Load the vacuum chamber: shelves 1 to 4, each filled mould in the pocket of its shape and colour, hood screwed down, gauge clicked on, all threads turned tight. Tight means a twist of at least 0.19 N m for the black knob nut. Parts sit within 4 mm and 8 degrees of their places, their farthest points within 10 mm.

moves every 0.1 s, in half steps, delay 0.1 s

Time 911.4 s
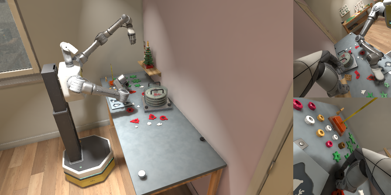C532 R441755711536593510474500596014t515530635i516572636m507547580r489544571e442707596 L459631741501600500463500593038t514476634i525422636m507422636r489422631e379619742

Rt501515495i502483494m500500498r500500499
Rt503532488i505469487m500500496r500500497
Rt505541482i507462481
Rt505542480i507461479m500500497r500500497
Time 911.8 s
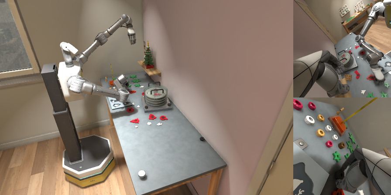C532 R441755711536593510474500596011t515531634i519569635m507547577r489544568e442707596 L459631741501600500463500593038t514476634i525422636m507422636r489422631e379619742

Rt505543479i506459478m500500497r500500497
Rt505542480m500500497r500500497
R498496498t505540482i507460480m500500497r500500497
R501482496t504537484i507462482m500500497r500501497
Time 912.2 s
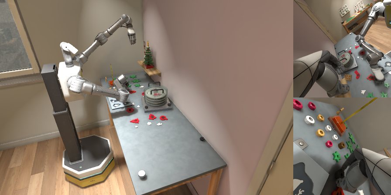C532 R441755711536593510474500596010t516532634i517570635m507547573r489544565e442707596 L459631741501600500463500593038t514476634i525422636m507422636r489422631e379619742

R505466491500502502500t504535485i506465484m500500497r500501497
R522446473500512502500t503532487i505467486m500500497r500501497
R542436448500524500500t503530488i505470487m500501497r500501498
R568446423500534500500t503528489i504471488
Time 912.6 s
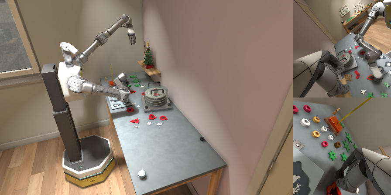C532 R444747708536593508479500598011t515532634i518570635m507547570r489545561e444705594 L459631741501600500463501593038t514476634i525422636m507422636r489422631e379619742

R585466406500542500500t503528490r500501499
R595478397500546500500t504535485i498464482e520496424
R595480395498546500500t506540481i494460478
R595480395498546500500t507541480i497459476
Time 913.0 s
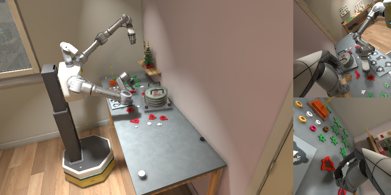C532 R464740686537593496511499599010t516532633i521570636m507548568r489546560e450703576 L459631741501600500463500593038t514476634i525422636m507422636r489422631e379619742

R593480397498548500500t507541480i504458477
R588482402498544500500t507539482i506461480
R578484413498540500500t506536484i506463483
R558488436498530500500t506533486i506466485
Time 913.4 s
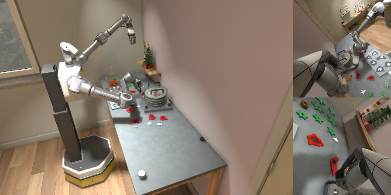C532 R480737669534593486538500593011t516532634i517570635m507548568r489546560e451702566 L459631741501600500463501593038t514476634i525422636m507422636r489422631e379619742

R537490459500518498500t505531488i505468487
R517494480500508498500t506529489i505470488
R503498492t505527490i504471489
R498500498498502500500t505525491i505473490
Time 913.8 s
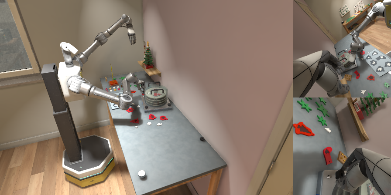C532 R487735661532593483548500588011t516532634i516570635m507548568r489546560e451702561 L459631741501600500463500593038t514476634i525422636m507422636r489422631e379619742

Ri505474490
Rt505524492
Rt504525491i504472489
R498502498t505528490i504470488
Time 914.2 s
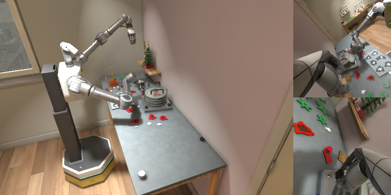C532 R487736661532593481549500587011t516532634i517570636m507548568r489546560e451702561 L459631741501600500463500593038t514476634i525422636m507422636r489422631e379619742

R496506497t505530488i506469487
R496510497
R496510497t505530489
R498510498
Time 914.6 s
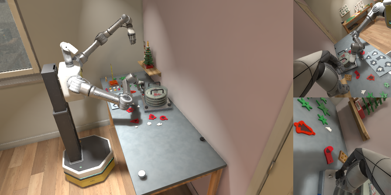C532 R486738661532593481549500587011t516532634i516570635m507548568r489546560e451703561 L459631741501600500463500593038t514476634i525422636m507422636r489422631e379619742

R498510498t505530488
R498510498e500500498
R498510498t505530489
R498510498
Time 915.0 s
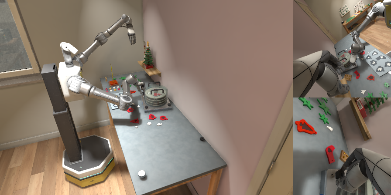C532 R486740661532593481549500587011t516532634i516570635m507548568r489546560e451703561 L459631741501600500463500593038t514476634i525422636m507422636r489422631e379619742

R498510498t505529489
R498510498
R498510498t504529489i505470487
R498510498t504529490
